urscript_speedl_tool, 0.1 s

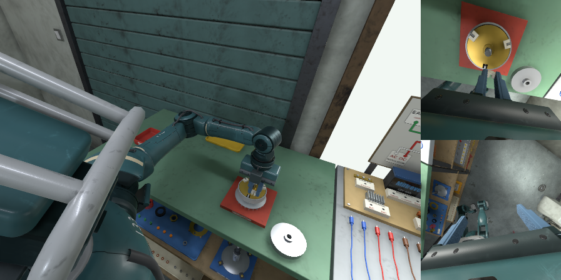R 207 311 -127, 0 100 0, 17 0 -98, 110. L 170 519 445, 0 100 0, 87 0 -49, 16. Base. Camera 633, 3 58 81, 100 -4 0

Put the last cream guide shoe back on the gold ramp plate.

speedl(in_tool([0.000, 0.000, 0.000, 0.00, 0.00, 0.00]), a=5) # right
rq_move(0) # right
speedl(in_tool([0.017, -0.042, 0.021, 0.00, 0.00, 0.00]), a=5) # left
rq_move(255) # left
set_base([0.000, 0.000, 0.00])
